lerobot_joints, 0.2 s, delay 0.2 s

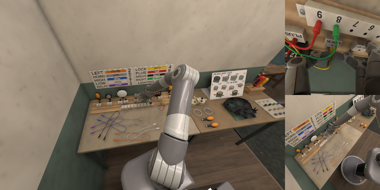R joints 46 56 32 100 -104 14 -26, 719 -224 66, 53 -6 -85, 8 100 -2, 4, tips 0 -17 159, 30 95 177, 0 11 161, -30 95 176. Torso joints 869. Base. Camera 14 123 890, 64 -29 -71, -41 -91 0
{"j1.pos": 46.5, "j2.pos": 55.9, "j3.pos": 31.9, "j4.pos": 99.9, "j5.pos": -103.7, "j6.pos": 13.8, "j7.pos": -26.0, "grip.pos": 3, "thumb_x.pos": 0.0, "thumb_y.pos": -16.5, "thumb_z.pos": 159.1, "index_x.pos": 30.3, "index_y.pos": 94.9, "index_z.pos": 176.6, "middle_x.pos": 0.0, "middle_y.pos": 10.7, "middle_z.pos": 161.2, "ring_x.pos": -30.3, "ring_y.pos": 94.7, "ring_z.pos": 176.4, "t1.pos": 868.7, "forward.pos": 0.0, "left.pos": 0.0, "turn_left.pos": 0.0}

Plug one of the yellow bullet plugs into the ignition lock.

{"j1.pos": 46.6, "j2.pos": 56.5, "j3.pos": 32.1, "j4.pos": 99.9, "j5.pos": -105.4, "j6.pos": 14.1, "j7.pos": -24.8, "grip.pos": 0, "thumb_x.pos": 0.0, "thumb_y.pos": -8.2, "thumb_z.pos": 153.9, "index_x.pos": 30.3, "index_y.pos": 94.8, "index_z.pos": 176.7, "middle_x.pos": 0.0, "middle_y.pos": -3.3, "middle_z.pos": 153.1, "ring_x.pos": -30.3, "ring_y.pos": 94.0, "ring_z.pos": 176.3, "t1.pos": 868.7, "forward.pos": 0.0, "left.pos": 0.0, "turn_left.pos": 0.0}
